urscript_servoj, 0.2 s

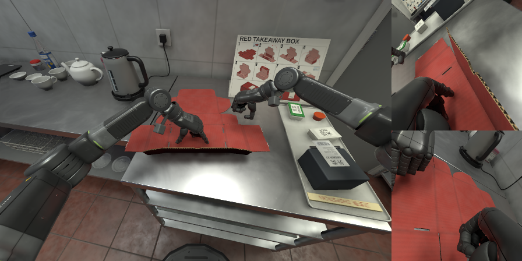R joints 94 42 -86 73 111 -55 -38, 629 -176 861, 4 8 -100, 49 87 9, 8, tips 16 16 107, 20 36 72, 6 44 75, -10 40 66, -21 39 60. L joints 73 24 -60 85 86 -75 -39, 524 15 817, 3 0 -100, 1 100 0, 73, tips 16 13 122, 15 -106 124, 6 -44 75, -10 -40 66, -22 -39 60. Torso joints 192. Base. Head 0 38. Camera 155 -1 1274, 68 1 -73, 1 -100 0
servoj([1.6479, 0.7273, -1.4934, 1.2668, 1.9294, -0.9616, -0.6553]) # right
rq_move(233) # right
set_thumb([0.016, 0.016, 0.107]) # right
set_index([0.020, 0.036, 0.072]) # right
set_middle([0.006, 0.044, 0.075]) # right
set_ring([-0.010, 0.040, 0.066]) # right
set_little([-0.021, 0.039, 0.060]) # right
servoj([1.2756, 0.4142, -1.0438, 1.4879, 1.4971, -1.3140, -0.6848]) # left
rq_move(62) # left
set_thumb([0.016, 0.013, 0.122]) # left
set_index([0.015, -0.106, 0.124]) # left
set_middle([0.006, -0.044, 0.075]) # left
set_ring([-0.010, -0.040, 0.066]) # left
set_little([-0.022, -0.039, 0.060]) # left
set_torso([0.192])
set_base([0.000, 0.000, 0.0000])
set_head([0.0064, 0.6655])

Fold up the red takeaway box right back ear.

servoj([1.6316, 0.6335, -1.4886, 1.0931, 1.9465, -1.0282, -0.7687]) # right
rq_move(234) # right
set_thumb([0.016, 0.017, 0.107]) # right
set_index([0.019, 0.035, 0.072]) # right
set_middle([0.006, 0.044, 0.074]) # right
servoj([1.3127, 0.3927, -1.0269, 1.3410, 1.4901, -1.2877, -0.8427]) # left
set_middle([0.007, -0.044, 0.075]) # left
set_ring([-0.010, -0.040, 0.067]) # left
set_little([-0.021, -0.039, 0.061]) # left
set_base([0.000, 0.000, 0.0001])
